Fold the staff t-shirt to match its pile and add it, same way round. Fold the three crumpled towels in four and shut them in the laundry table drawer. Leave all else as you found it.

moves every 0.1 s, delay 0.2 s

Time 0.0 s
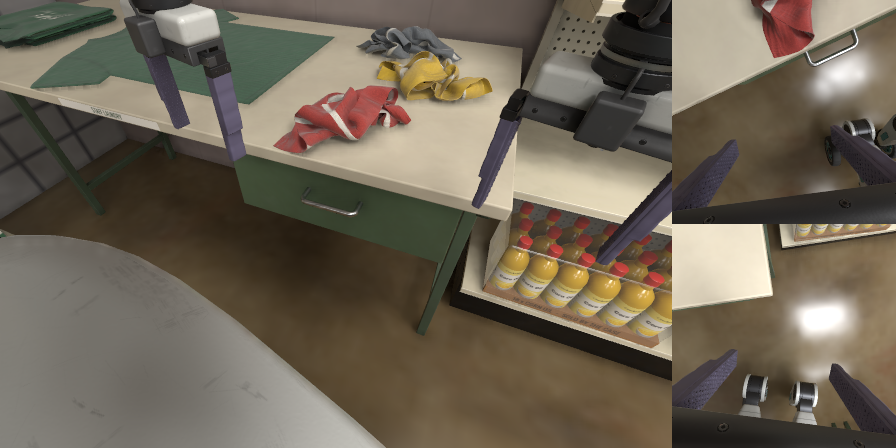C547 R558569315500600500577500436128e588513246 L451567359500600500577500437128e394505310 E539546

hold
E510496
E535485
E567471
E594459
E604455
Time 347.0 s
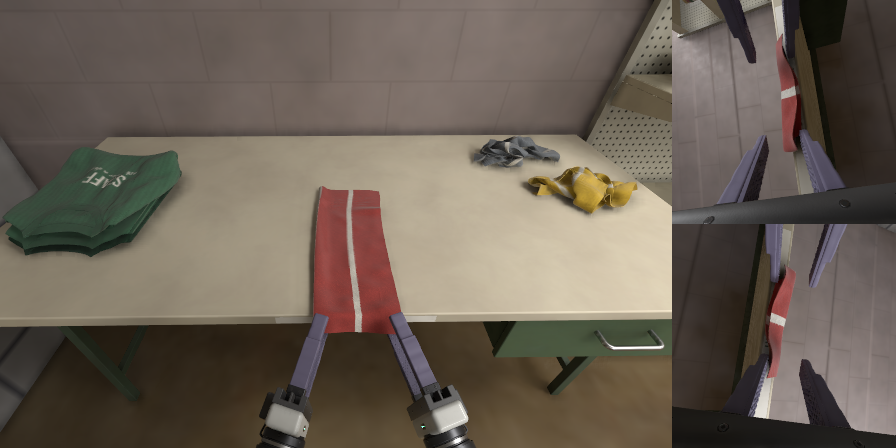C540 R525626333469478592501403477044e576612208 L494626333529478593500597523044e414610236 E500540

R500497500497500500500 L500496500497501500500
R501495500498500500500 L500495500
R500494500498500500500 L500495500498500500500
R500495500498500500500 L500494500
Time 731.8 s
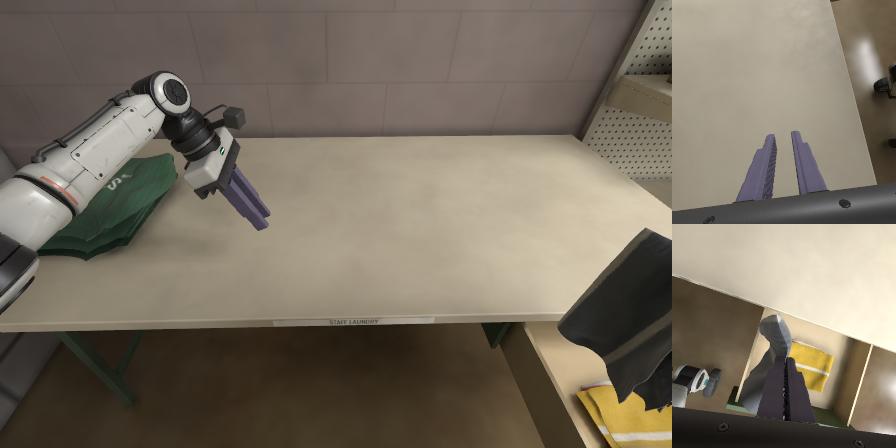C540 R606571309512598519598485514003e635534238 L465601373541591507502507400022e418552297 E500540

R506520495500502502500
R505520494500502501500
R505519494500502501500
R505519495500502502500
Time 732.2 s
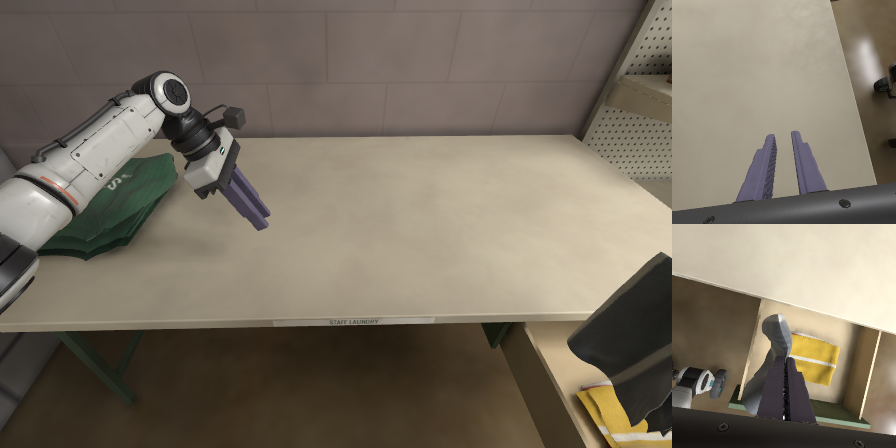C540 R609579306511598518599488509003e636536231 L465601373541591507502507400022e418552297 E500540

R505520495500502502500
R506519494500503501500
R506519494500503501500
R505519494500502502500
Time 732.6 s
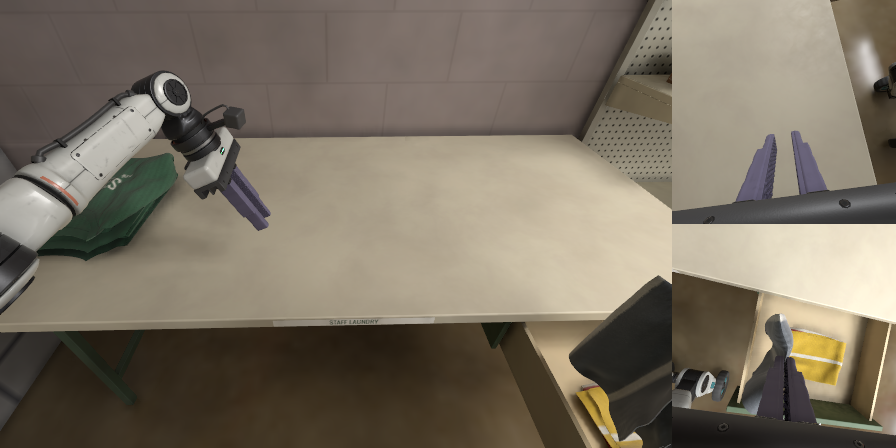C540 R612588303509598518599490506003e637536225 L465601373541591507502507400022e418552297 E500540

R505519494500502502500
R505518495500502502500
R503511497
R501503499500501500500
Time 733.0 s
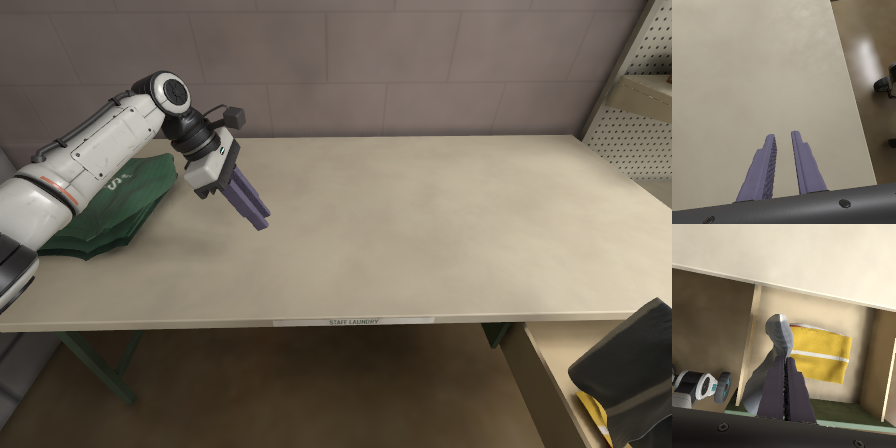C540 R614596301507598517600493503003e637536219 L465601373541591507502507400022e418552297 E500540

hold
hold
hold
R500500500
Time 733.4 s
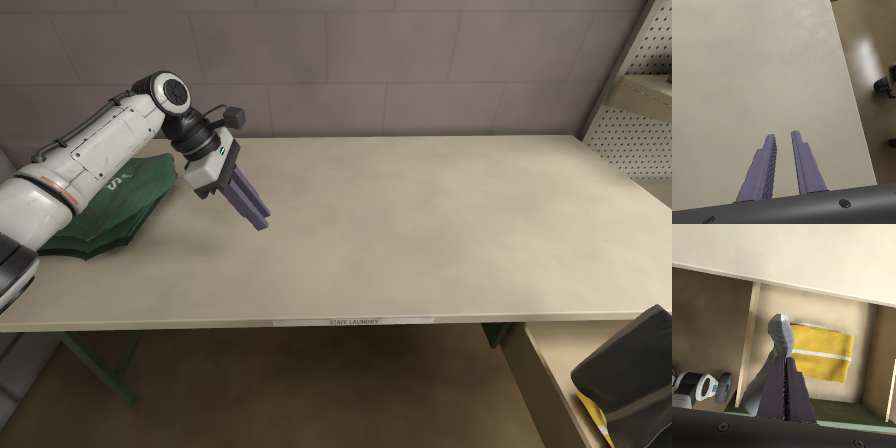C540 R614597301507598517600493502003e637536219 L465601373541591507502507400022e418552297 E500540

E498501
E483501
E455502
E421503
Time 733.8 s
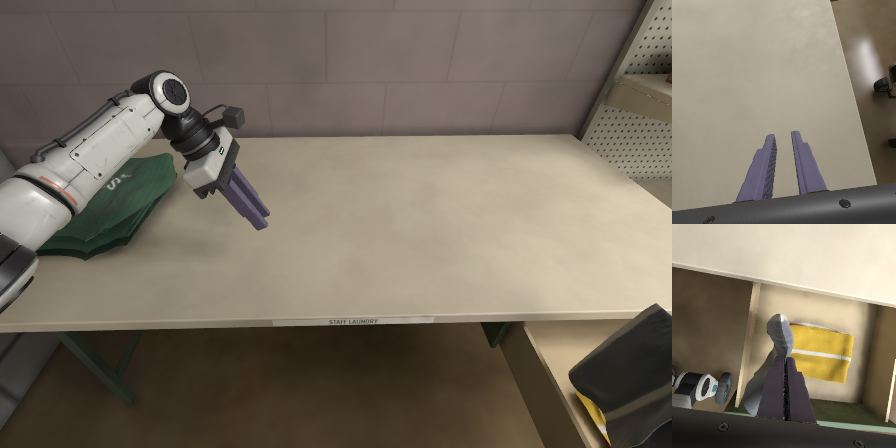C540 R613597303507598517600493504003e637536222 L462600373541591508504507400022e417552296 E499540

E392504
E374505
E370505
E382505
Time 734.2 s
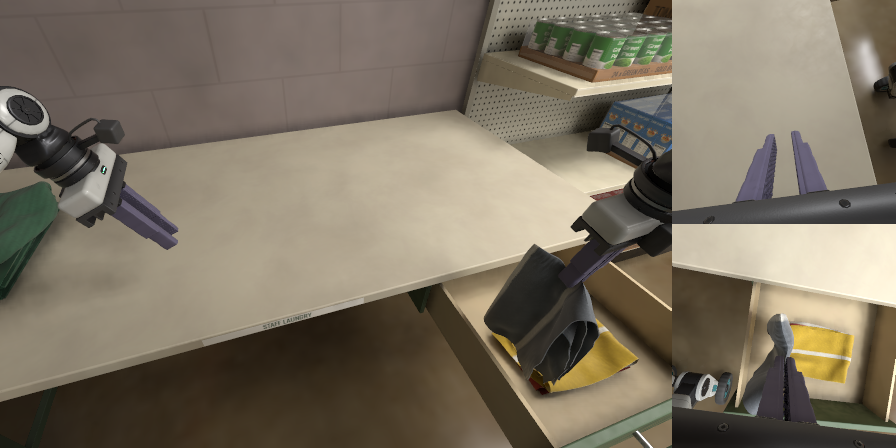C541 R574597342499598519590493543003e628536277 L408600346534591523543507410022e396551258 E476541

E407503
E442502
hold
hold
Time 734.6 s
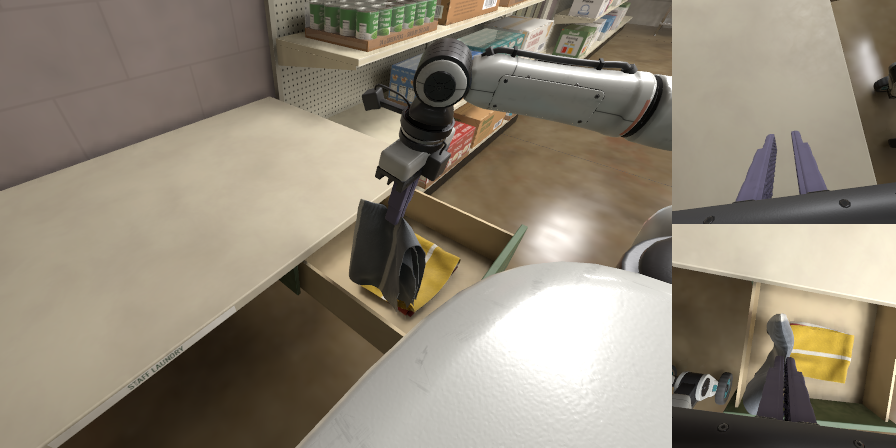C542 R518596363491598516563493578003e594535328 L366600296521591536578507437022e394551211 E450542

hold
hold
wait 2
R501506501
R502513501
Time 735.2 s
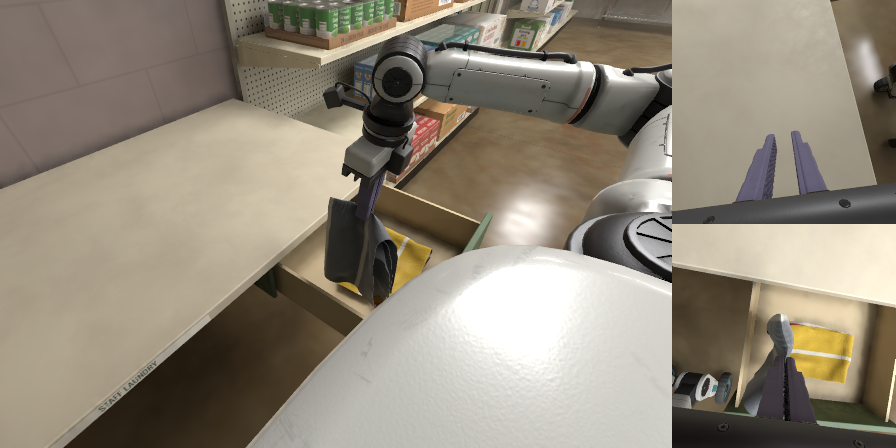C542 R513596364491598516560493580003e591535332 L363600291519591536580507440022e395551207 E448542

R503516502
R503515502
R503513504499501501500
R504510505
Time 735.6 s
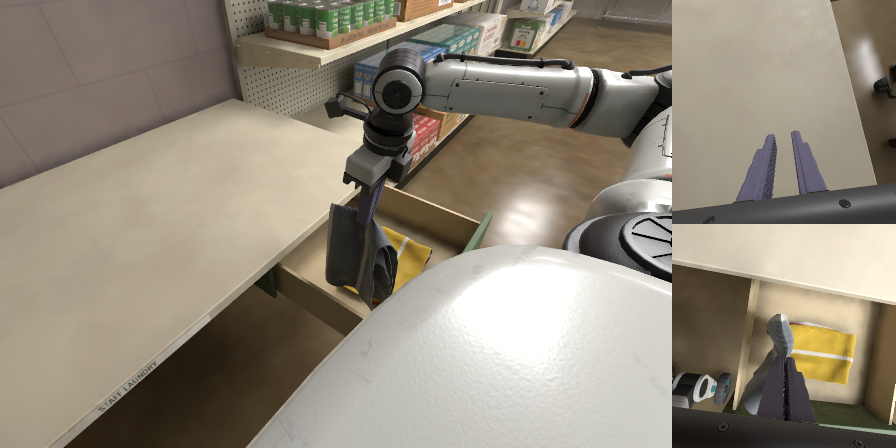C542 R514602365491598516560493580003e591535331 L363600291519591536580507440022e395551207 E448542

R505509506499500501500
R505510507
R505510507
R505509507499500501500
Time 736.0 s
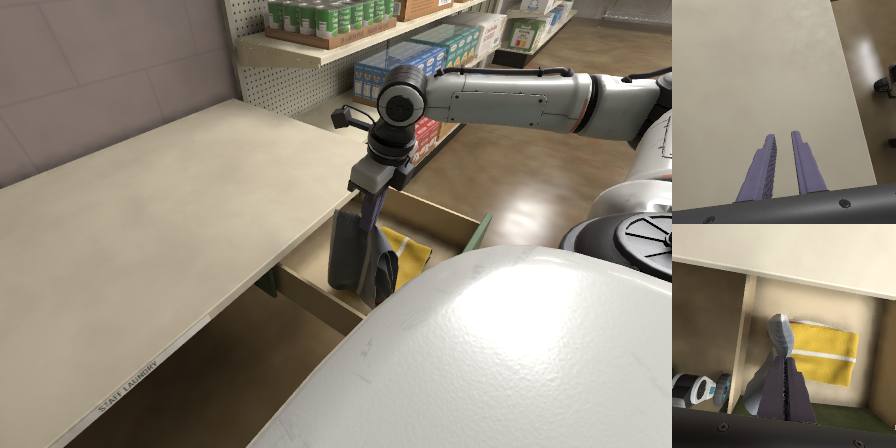C542 R515606367490598515560495580003e592535330 L363600291519591536580507440022e395551207 E448542

R505509506
R505510506
R506510508499500501500
R507509509
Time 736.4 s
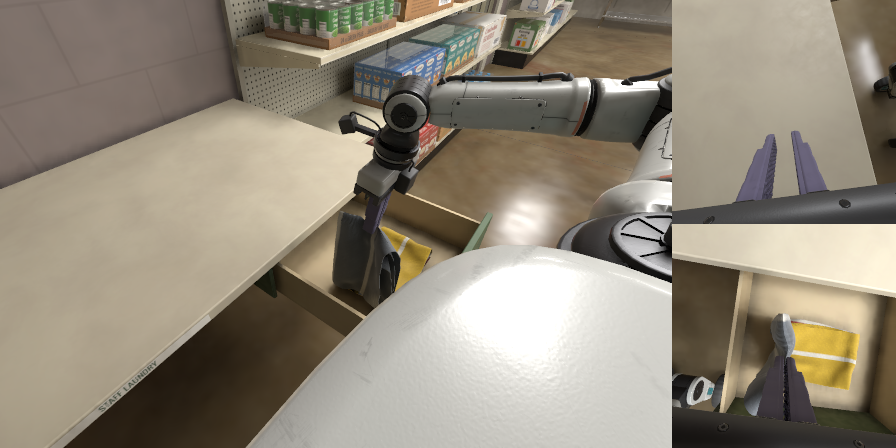C542 R518611370489598513560496580003e593535330 L363600291519591536580507440022e395551207 E448542

R507509509498501501500
R507510509498501501500
R506510509499500502500
R507510509499500502500
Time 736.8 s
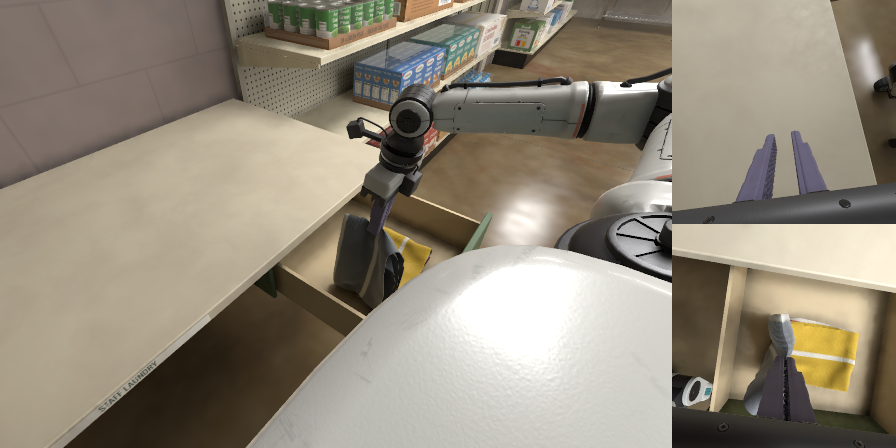C542 R521615374487599511560499580003e593535329 L363600291519591536580507440022e395551207 E448542

R507509510498500501500
R507510510498500501500
R507510509
R507509509499500501500
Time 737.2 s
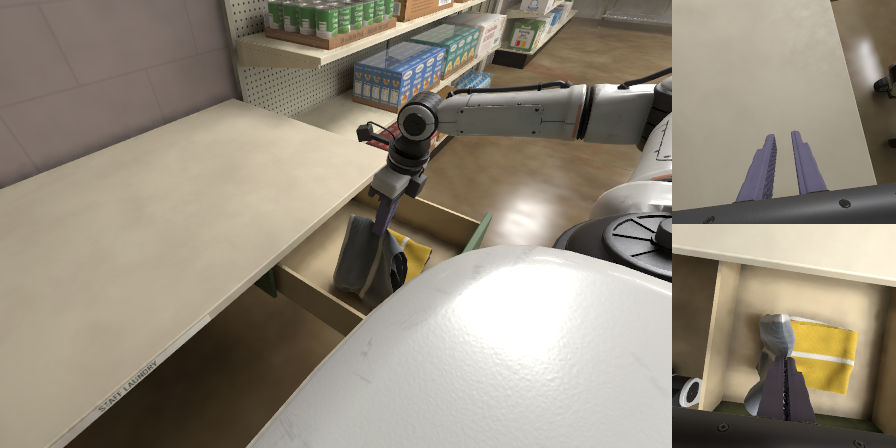C542 R524620378485599509560502580003e593535330 L363600291519591536580507440022e395551207 E448542

R507509509498500501500
R507510509498500501500
R507510509499500501500
R507509509499500501500
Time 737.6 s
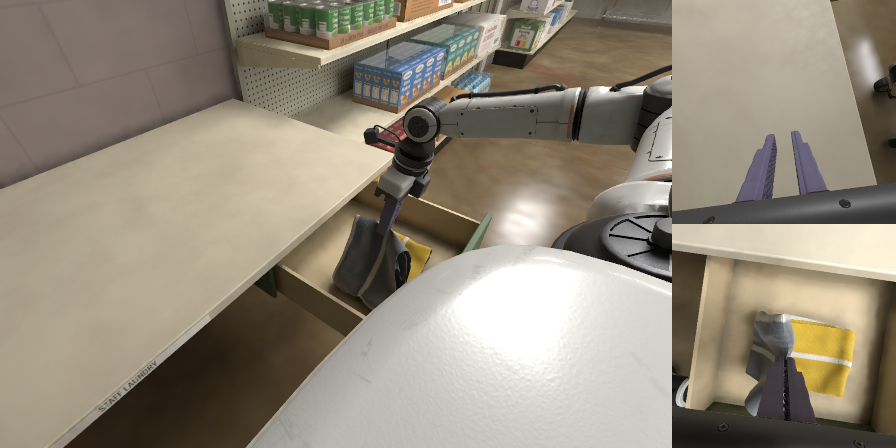C542 R527623382484598507560505580003e592535330 L363600291519591536580507440022e395551207 E448542

R507509510499500502500
R507510510498500502500
R507510509
R506510509499501501500
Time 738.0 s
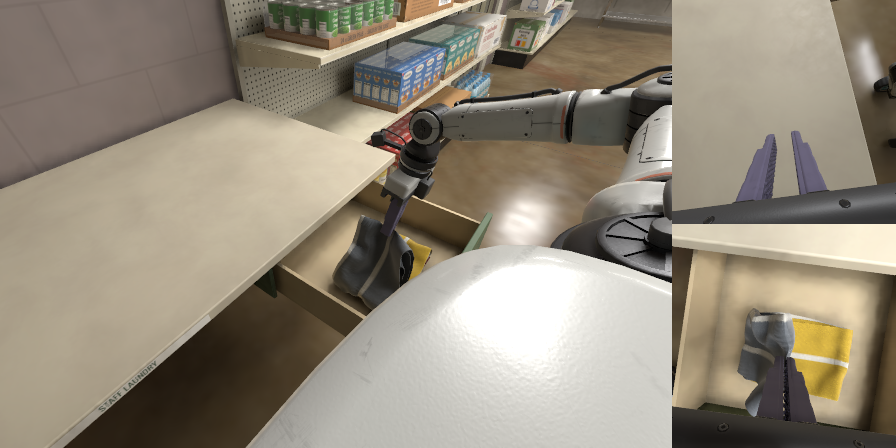C542 R530628386481598504560508580003e590536332 L363600291519591536580507440022e395551207 E448542

R506511508
R506511508499500501500
R506510509
R506510509499500501500
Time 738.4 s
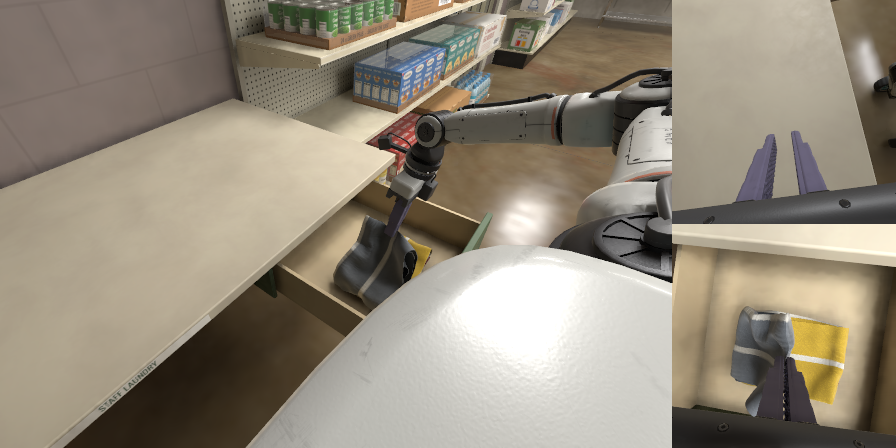C542 R533632390480598503560510579003e588537333 L363600291519591536580507440022e395551207 E448542

R507510508498500501500
R507510508
R506511509499500501500
R506511509
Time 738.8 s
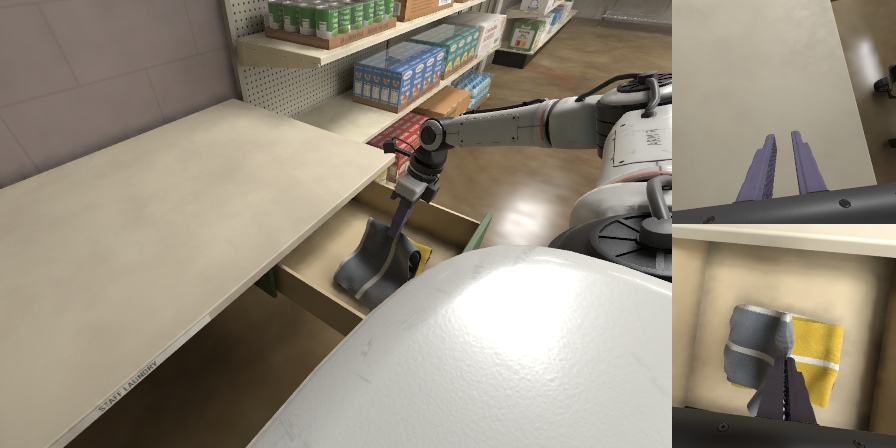C542 R536638394478598500559513579003e585539336 L363600291519591536580507440022e395551207 E448542

R506510508499501501500
R506510508
R507511508499500501500
R506511509498500501500
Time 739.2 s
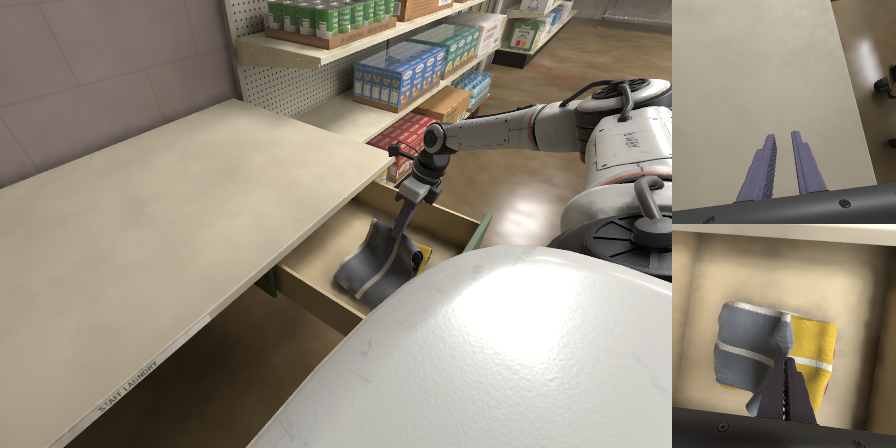C542 R538642398477597499560515579003e581541339 L363600291519591536580507440022e395551207 E448542

R506510508
R505511507499500500500
R505511507499500501500
R505512507499500501500
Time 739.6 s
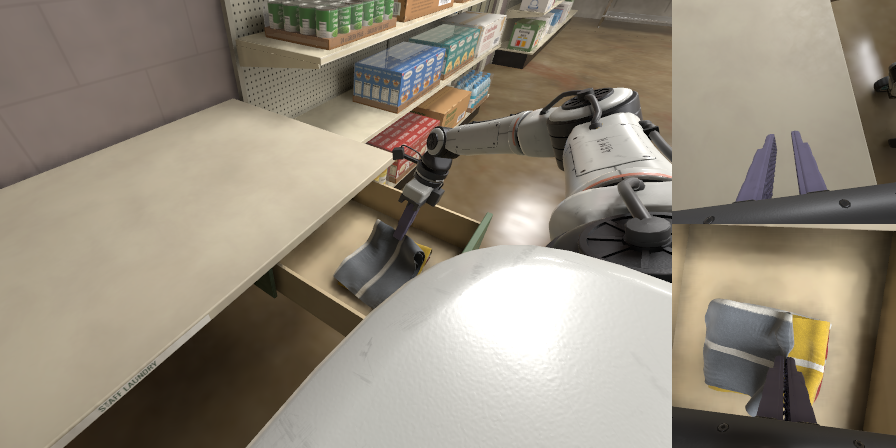C542 R541647401476597496559518579003e576545341 L363600291519591536580507440022e395551207 E448542

R505512507499500501500
R505511506
R503506504
hold
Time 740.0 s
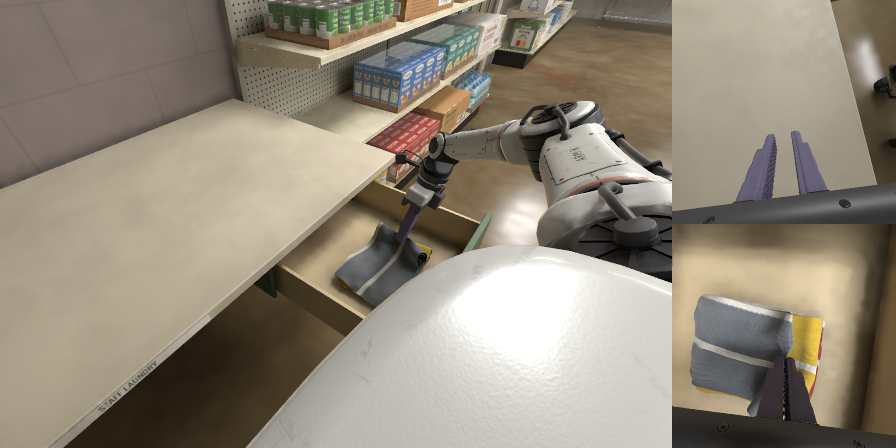C542 R543652404474596495559520578003e571550343 L363600291519591536580507440022e395551207 E448542

hold
hold
R500500500499500500500
hold
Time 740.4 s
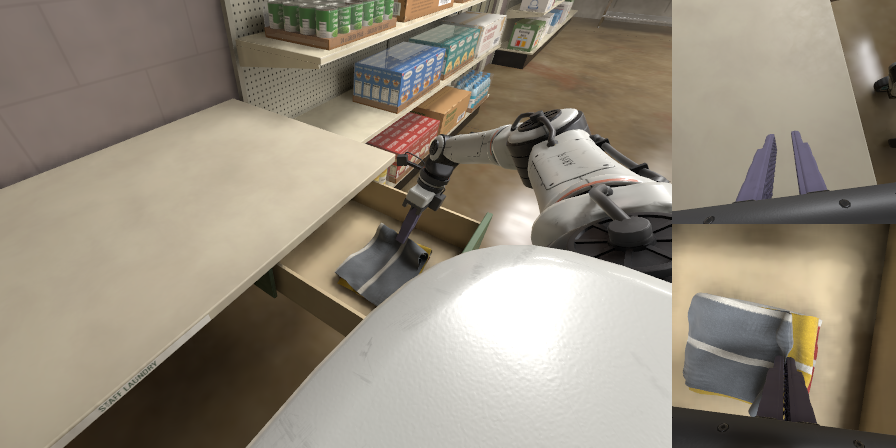C542 R544653405474597495559520578003e569551343 L363600291519591536580507440022e395551207 E448542

R500501500
hold
R500500500
hold
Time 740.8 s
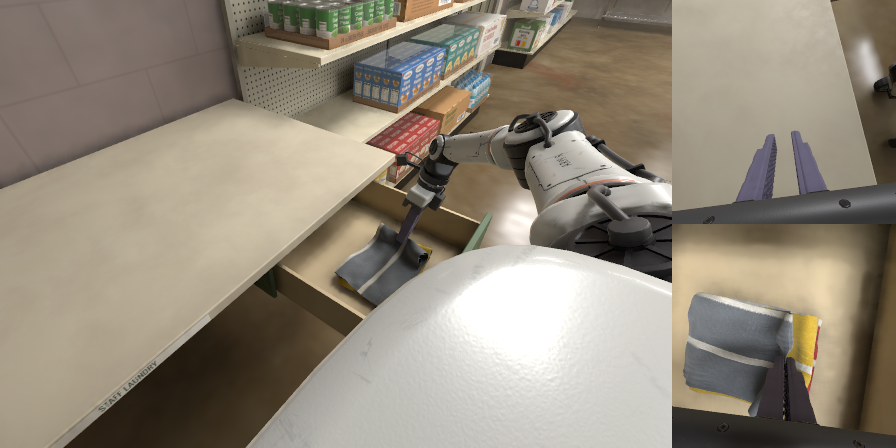C542 R544653405474596494559521578003e568552343 L363600291519591536580507440022e395551207 E448542

hold
R501500501501497501500
R503500503502494502500
R503501503502492503500
R503501503501492503500
R503501502501492502500
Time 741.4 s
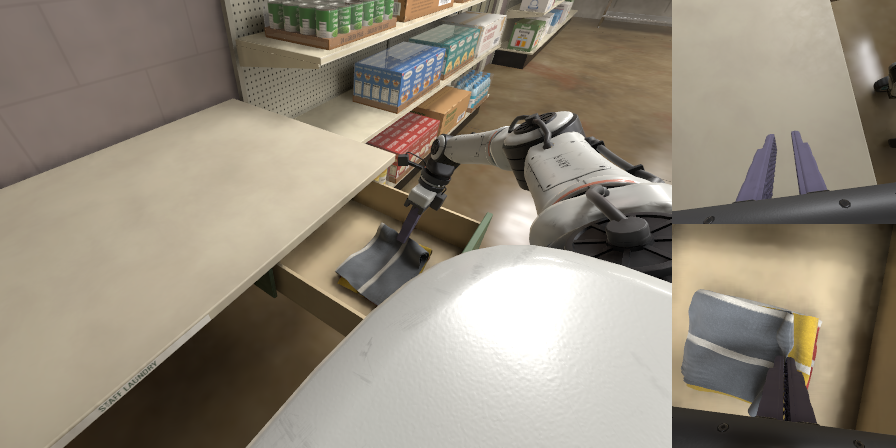C542 R545653406473596494554520582003e567554343 L363600291519591536580507440022e395551207 E448542

R502500502502492502500
R503500503502492502500
R503500504502493502500
R503500504502493502500
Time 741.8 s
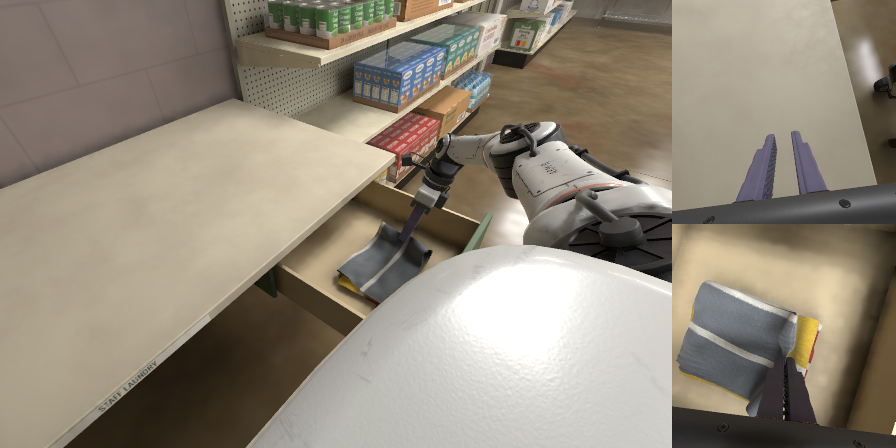C542 R546654407470595493544520588003e565556344 L363600291519591536580507440022e395551207 E448542

R503501502502493501500
R501501500501495501500e486509499
R501500500
R500500500
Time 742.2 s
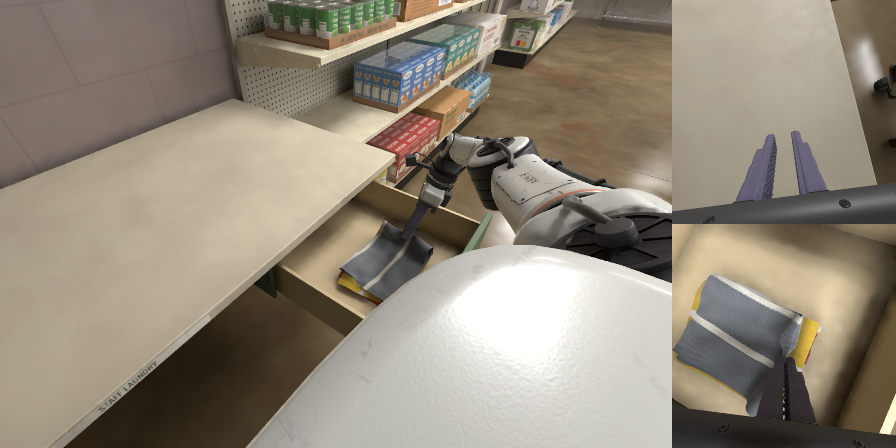C542 R547654408468595493532518593003e557563344 L363600291519591536580507440022e395551207 E448542

hold
hold
hold
R500500500500500500516
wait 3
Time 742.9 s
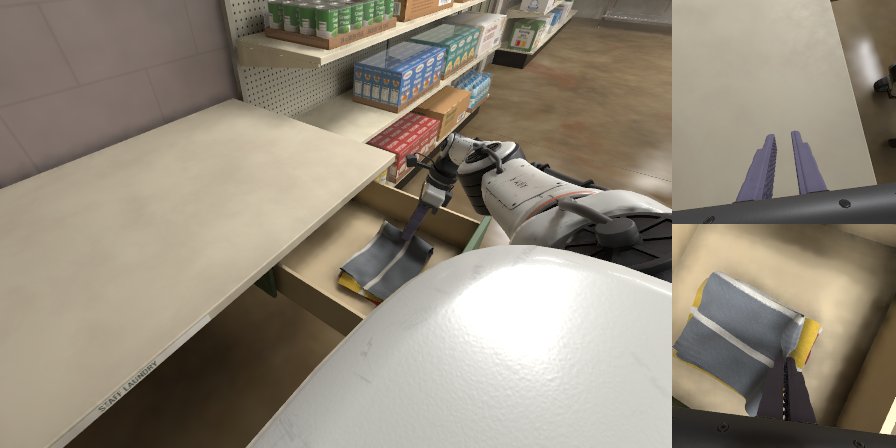C542 R547654408468594492532518593003e555563344 L363600291519591536580507440022e395551207 E448542

hold
hold
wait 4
R502500503501503498500e522484499
R503499504503506497500
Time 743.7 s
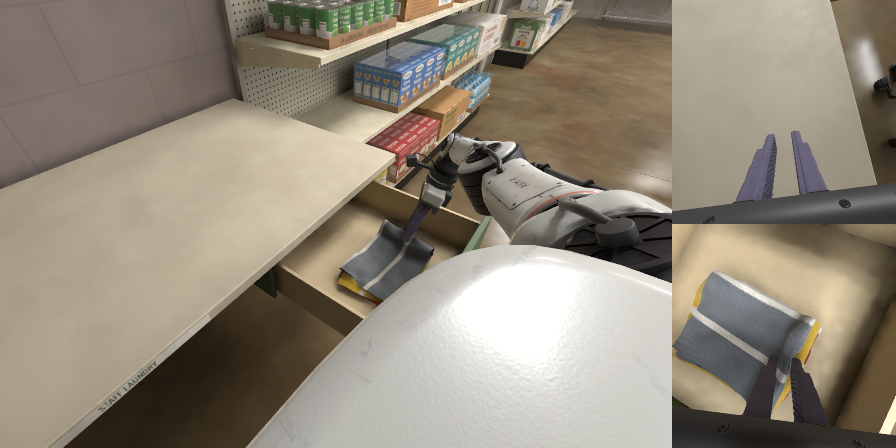C542 R547654408468594492532518593019e555563344 L363600291519591536580507440022e395551207 E448542

R504497504504507497500
R504498504505508497500
R504499504505509496500
R504498504505509496500
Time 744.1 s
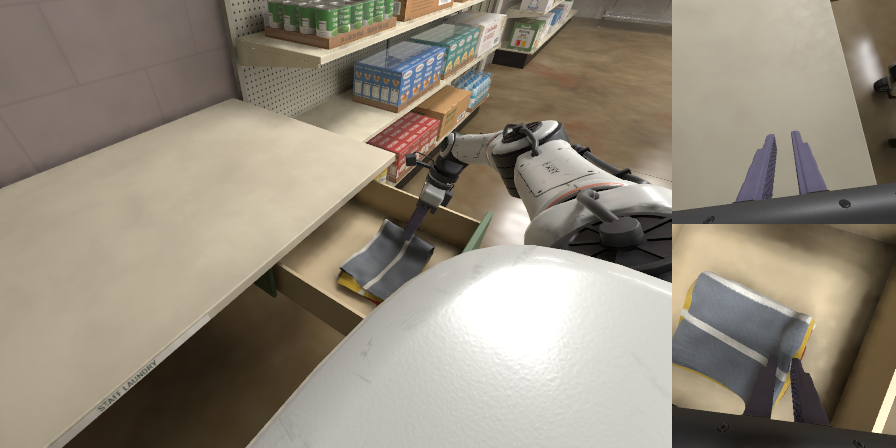C542 R548653409472596499540512591019e569553343 L363599291520591536580507440022e394551207 E448542

R504496505505508496500
R504494505504505496500
R504493505503503497500
R504493505502503497500
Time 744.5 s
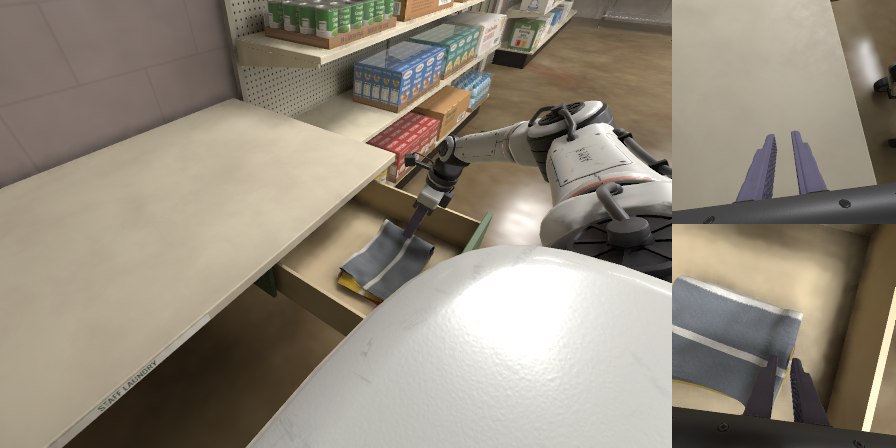C542 R550652411479597510552503585019e575547341 L363599291520591536580507440022e395551207 E448542

R504493505502503497500
R503493505502503497500
R503490504502503497500
R501484502502501497500
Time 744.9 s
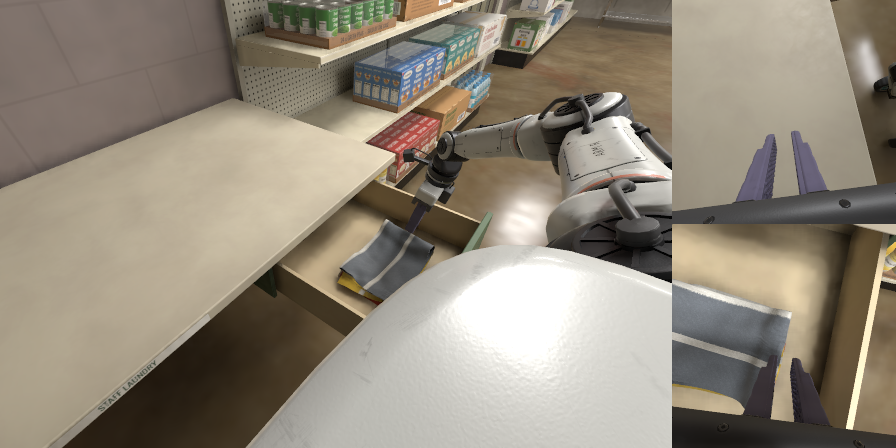C542 R552648414484598514556497583019e577545340 L363599291519591536580507440022e395551207 E448542

R499478500501500497500
R499476499501500497500
R499477499501500498500
R498476499501500498500
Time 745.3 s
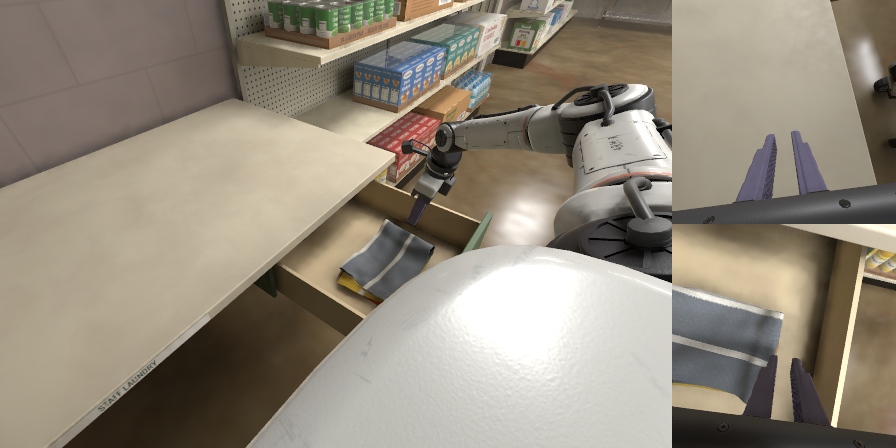C542 R552641414489598517557492582019e581541338 L363599291519591536580507440022e395551207 E448542

R497474496501499497500
R494471488503497497500
R491468481504495498500
R490466479504495498500
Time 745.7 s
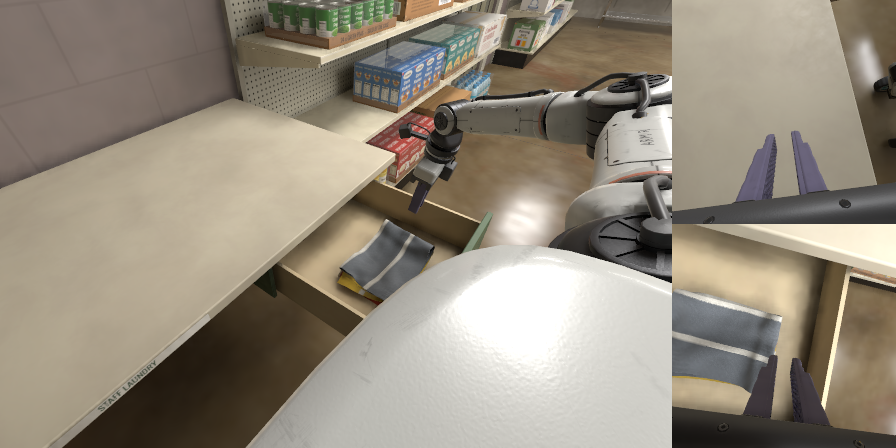C542 R551629413493598519556488582019e587537334 L363599291520591536580507440022e395551207 E448542

R490467479505494497500
R490468479505494497500
R490467479504494497500
R490466479504494497500
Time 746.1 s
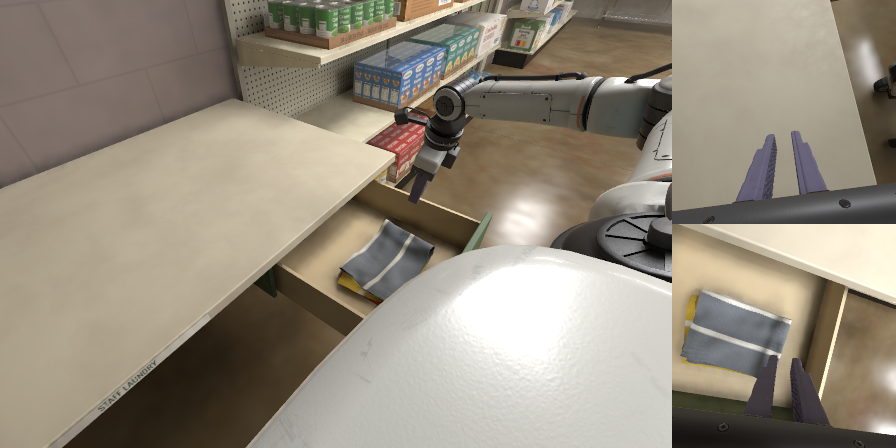C542 R547615404495596527548479585019e596533327 L363599291520591536580507440022e395551207 E448542

R492472483503495498500e509499490
R496486491
hold
R499501500
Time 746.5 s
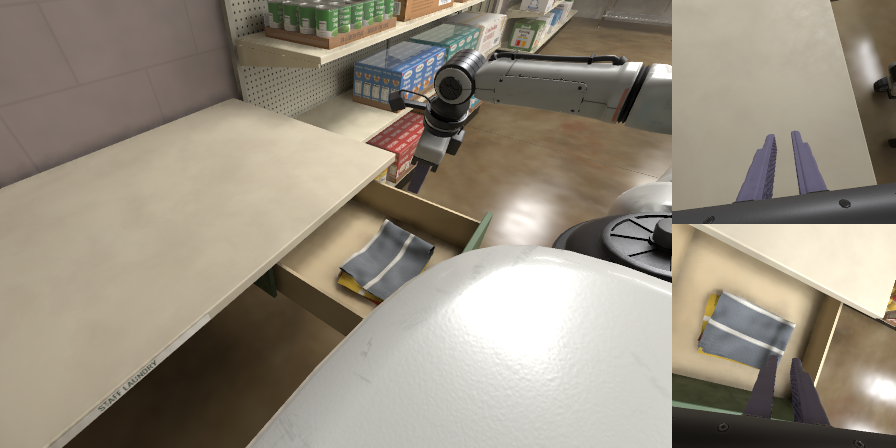C542 R543601396496595532541472587019e600532322 L363599291520591536580507440022e395551207 E448542

R499500500500500500500
hold
hold
R500501500
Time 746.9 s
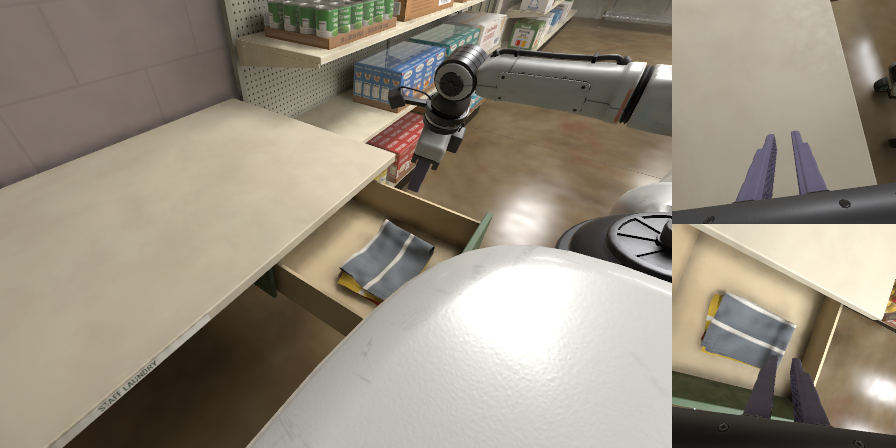C542 R543601396496595532541472587019e600532322 L363599291519591536580507440022e395551207 E448542

Re499492500
Re499489500
Re498486500
Re498486500
